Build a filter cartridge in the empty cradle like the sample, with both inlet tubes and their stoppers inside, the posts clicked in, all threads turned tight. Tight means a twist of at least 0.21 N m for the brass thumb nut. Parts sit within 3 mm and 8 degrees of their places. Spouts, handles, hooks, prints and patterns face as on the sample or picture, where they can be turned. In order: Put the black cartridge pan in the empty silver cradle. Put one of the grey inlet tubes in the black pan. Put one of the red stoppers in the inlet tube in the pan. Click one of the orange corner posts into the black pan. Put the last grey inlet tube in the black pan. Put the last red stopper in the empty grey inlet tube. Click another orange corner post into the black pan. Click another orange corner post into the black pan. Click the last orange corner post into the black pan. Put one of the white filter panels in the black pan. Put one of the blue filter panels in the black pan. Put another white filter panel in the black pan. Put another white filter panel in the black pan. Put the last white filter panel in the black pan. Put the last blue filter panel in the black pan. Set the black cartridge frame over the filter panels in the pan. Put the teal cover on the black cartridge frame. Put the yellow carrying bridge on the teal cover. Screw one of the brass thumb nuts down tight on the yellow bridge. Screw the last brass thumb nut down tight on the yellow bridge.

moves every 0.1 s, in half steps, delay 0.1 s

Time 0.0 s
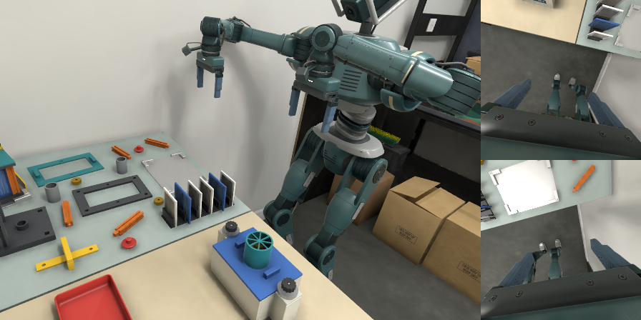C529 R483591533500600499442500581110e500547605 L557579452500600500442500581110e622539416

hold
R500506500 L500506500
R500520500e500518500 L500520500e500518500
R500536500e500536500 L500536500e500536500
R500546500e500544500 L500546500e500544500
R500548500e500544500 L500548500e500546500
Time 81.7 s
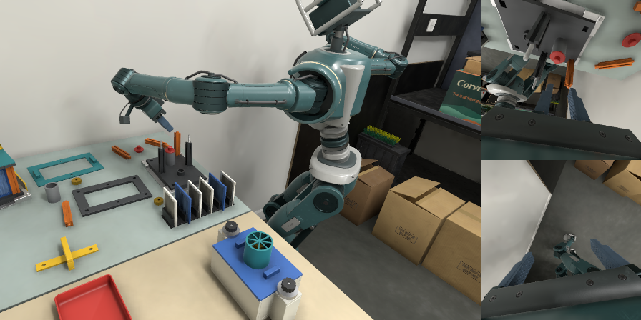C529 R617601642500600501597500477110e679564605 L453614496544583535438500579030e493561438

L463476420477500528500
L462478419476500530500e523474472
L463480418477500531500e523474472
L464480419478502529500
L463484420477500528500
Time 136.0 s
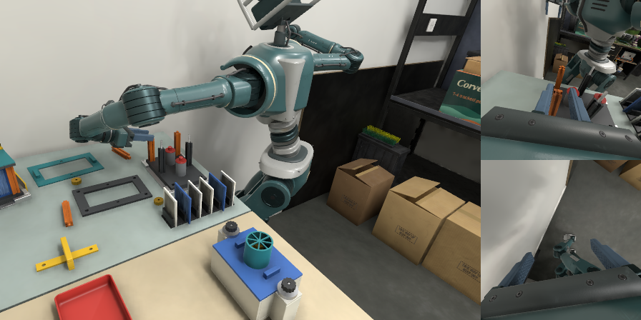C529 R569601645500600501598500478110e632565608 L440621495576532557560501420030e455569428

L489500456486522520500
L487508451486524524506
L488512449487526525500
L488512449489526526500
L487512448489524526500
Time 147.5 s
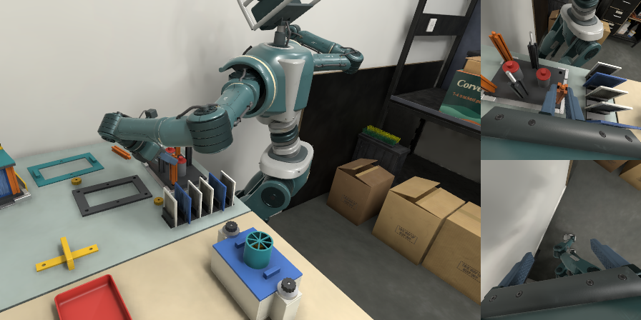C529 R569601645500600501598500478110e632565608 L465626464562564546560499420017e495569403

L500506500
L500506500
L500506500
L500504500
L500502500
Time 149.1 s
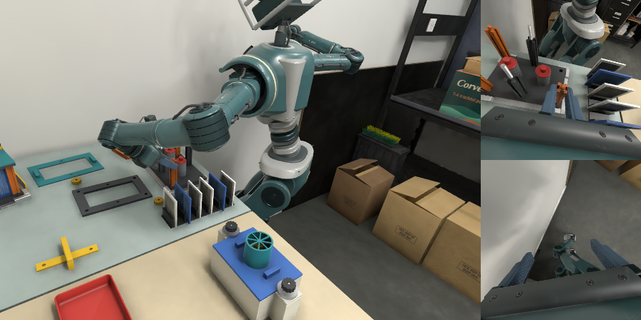C529 R570601645500600501598501478110e632565607 L466629464563562547559500420017e493569404

hold
L500514500
Re502500501 L500504500e511508497
L500502500
L500502500496500502513
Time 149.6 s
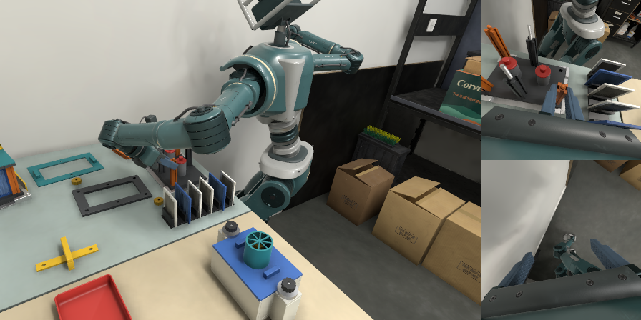C529 R569601645500600501597501478110e632565608 L466629464563563546560500420017e494570404

hold
hold
hold
L498500499
hold
hold
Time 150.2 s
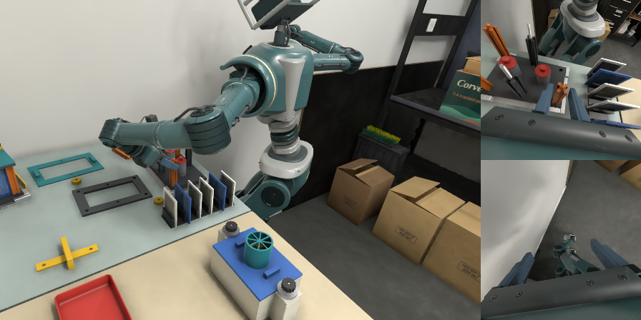C529 R569601645500600501598500478110e632565608 L466630464562564545560499420030e494570403

hold
L500486500
L500470500
L499458502501502503500
L495450504499508506500
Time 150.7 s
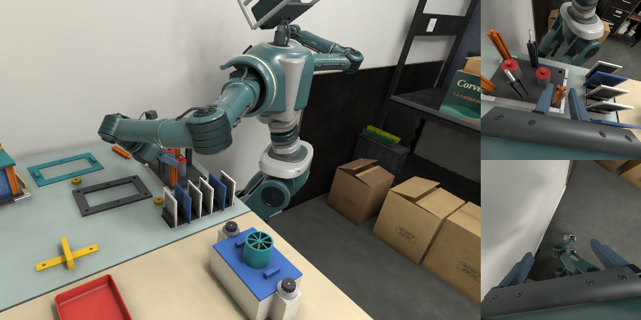C529 R569601645500600501598500478110e632565608 L465624464562564545559500419030e496570403

L487448511495516509500
L476452516493522512506
L465464528491528515500
L455478536492530518500
L448494541493530519500
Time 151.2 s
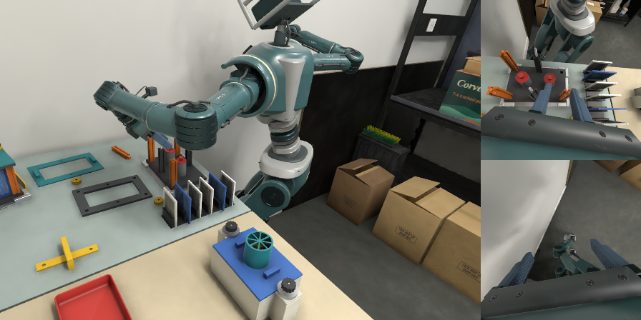C529 R569601645500600501598500478110e632565608 L458613470561575527540500408036e483569407

L446504545493530519500
L445512546493530519500
L445516546496530519500
L446520545498530520500
L443522545499530521500
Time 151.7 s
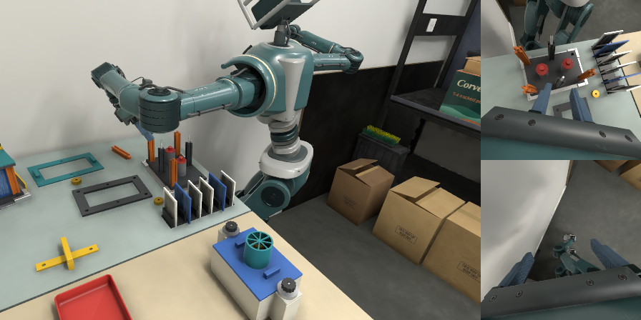C529 R569601645500600501598500478110e632565608 L442616482551586506511500401036e463567420

L443524545499530521500
L445526546501530522500e452494553
L445528546503530523500e458494552
L446528545503530523500e464496549
L446530545504530521500
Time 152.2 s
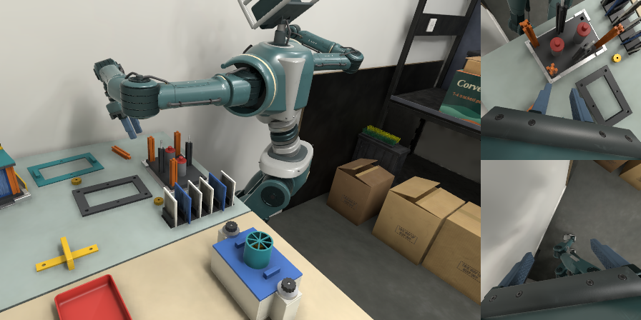C529 R569601645500600501598501478110e632565608 L427623495532594494482500402036e450566434

L445530546505530519500
L445532549507532520500
L448534548508530521500
L448534548509530519500
L449534547510530518500
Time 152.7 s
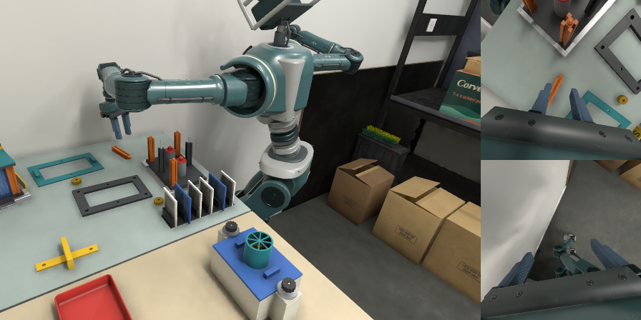C529 R569601645500600501598501478110e632565608 L412632508513599494454500411036e443568446

L454534543510528518500
L462532538510524515500
L474524529507518511500
L485514517504510505500
L493506508502504504500
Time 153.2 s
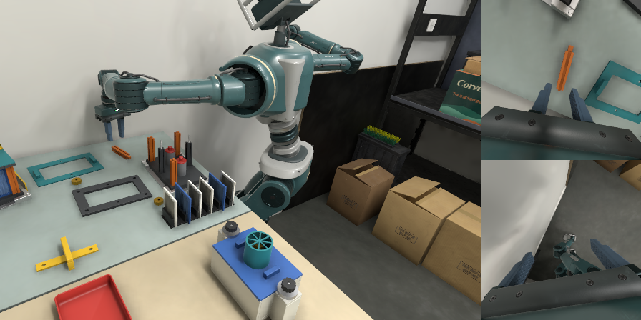C529 R569601645500600501598500478110e632565608 L403639517501600500437500422036e440572452

hold
L501500498500500500500
hold
hold
L500500500
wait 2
L501514498
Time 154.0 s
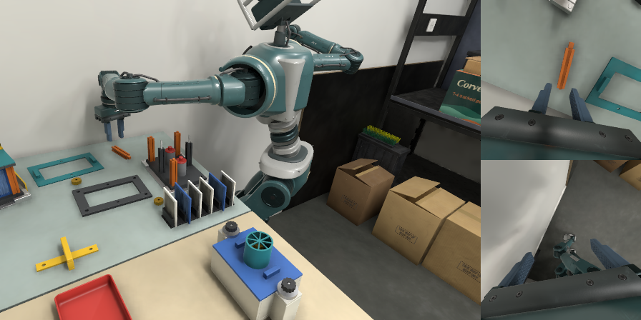C529 R569601645500600501598500478110e632565608 L403639517500600500437500422036e440572452

L502528497500498500500
L500540496
L500542496
L501540498
L501534498
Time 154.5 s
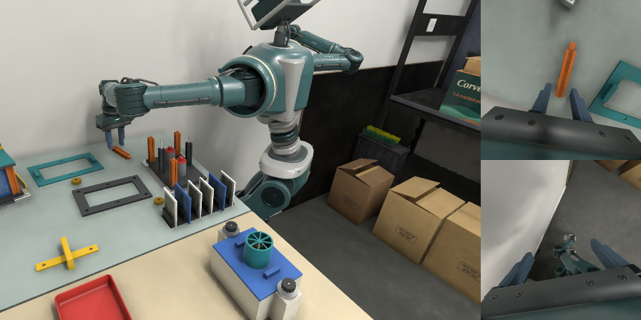C529 R569601645500600501598500478110e632565608 L403649516500600500438500422036e441576453

L500522500
L500510500
L500504500
hold
hold
L500500500500500500464
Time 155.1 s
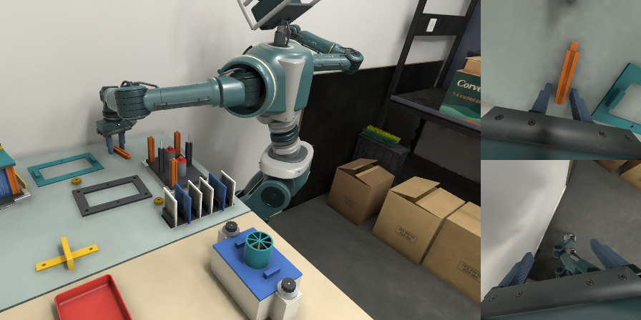C529 R569601645500600501598500478110e632565608 L403652516500600500438500422036e441577453

hold
hold
hold
hold
hold
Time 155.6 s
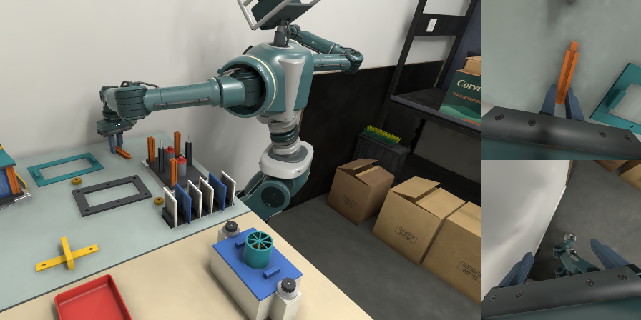C529 R569601645500600501598500478110e632565608 L403652516500600500438500422017e441577453

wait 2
L503484499e499486497
L506466497
L515446495
L523432493
L529422494
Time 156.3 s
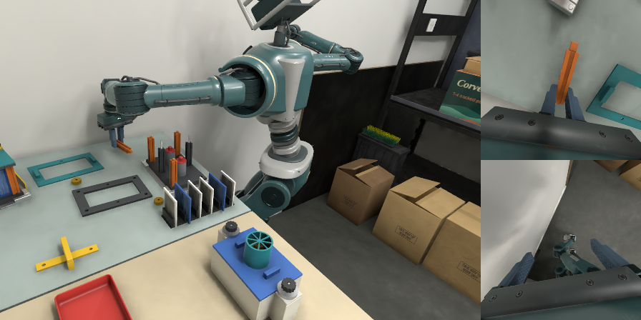C529 R569601645500600501598500478110e632565608 L406641515500600500438500422017e442572449

L535416493
L539414493
L541418494
L540420496
L538424495e510466487
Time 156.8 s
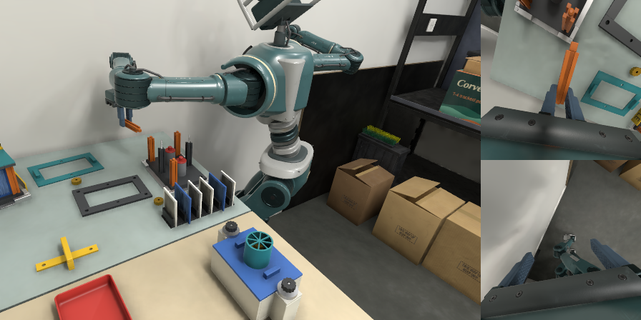C529 R569601645500600501598500478110e632565608 L416621513500600500438500422017e444565443

L534438497
L530450497
L521466496
L513480498
hold
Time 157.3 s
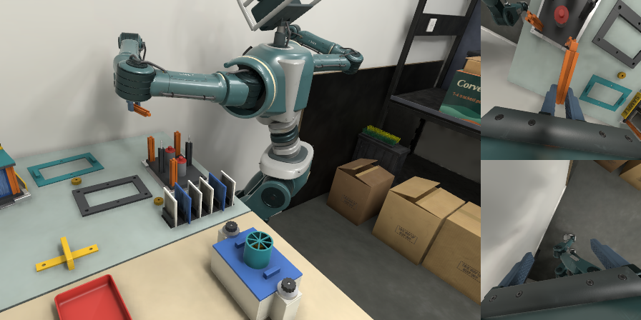C529 R569601645500600501598501478110e631566608 L424606512500600500438500422017e447559440

L502498501
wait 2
B497500502
B490500509
B479501518
B467501528
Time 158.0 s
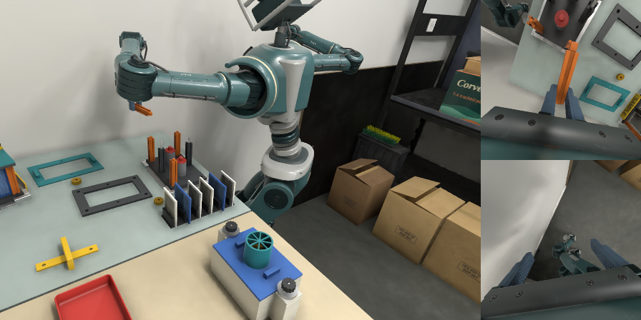C529 R569601644500600501598500480110e633566608 L426606509500600500439500421017e453559436

B458502537
B450502545
B442501551
B438501554
B435501557
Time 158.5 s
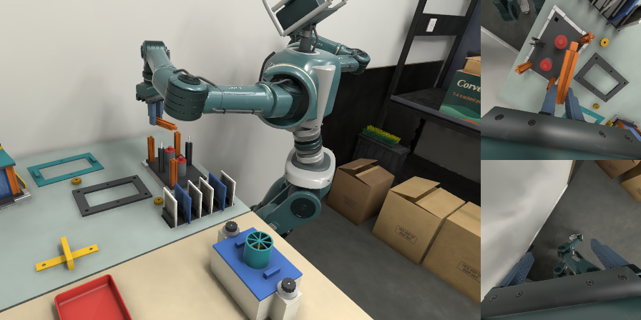C529 R575601636500600501600500496110e644566612 L455606480500600500453500412017e497559410

B434501558
B435501557
B438501554
B444501550
B450501545
